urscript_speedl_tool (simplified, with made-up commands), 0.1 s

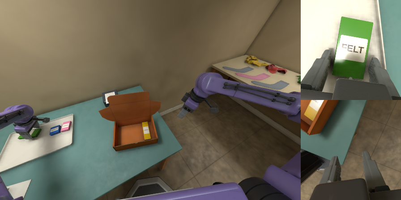R 171 435 319, -25 97 3, 54 11 83, 40. L -756 609 294, -40 91 -6, -15 0 99, 67. Base. Camera 637, 0 72 69, 100 0 0

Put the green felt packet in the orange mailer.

right: speedl(in_tool([0.000, 0.000, 0.000, 0.00, 0.00, 0.00]), a=5)
right: rq_move(147)
left: speedl(in_tool([0.000, 0.000, 0.000, 0.00, 0.00, 0.00]), a=5)
left: rq_move(74)
set_base([0.000, 0.000, 0.00])
